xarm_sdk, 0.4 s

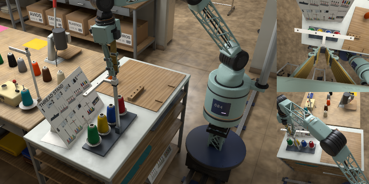R 792 -435 429, 0 11 -99, -100 -3 0, 23. Camera 1784 256 1155, -71 -40 -58, -48 88 0
arm.set_servo_cartesian([791.9, -435.1, 429.1, -179.9, 6.2, -88.2])
arm.set_gripper_position(112)

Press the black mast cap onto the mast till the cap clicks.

arm.set_servo_cartesian([792.8, -434.6, 416.9, -179.9, 6.2, -88.2])
arm.set_gripper_position(0)
